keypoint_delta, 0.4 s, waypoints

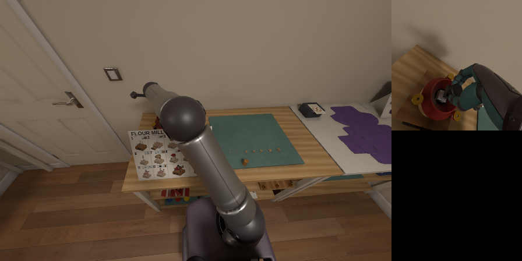R -204 525 609, 0 100 1, -2 -1 100, 24, tips 16 26 124, 24 64 125, 6 68 125, -10 43 56, -22 42 51. Base. Camera 758, 0 76 65, 100 0 0

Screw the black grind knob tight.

R501499500499500515503500485t505529489i498487495m499483493r500500500l501499501 B500500500
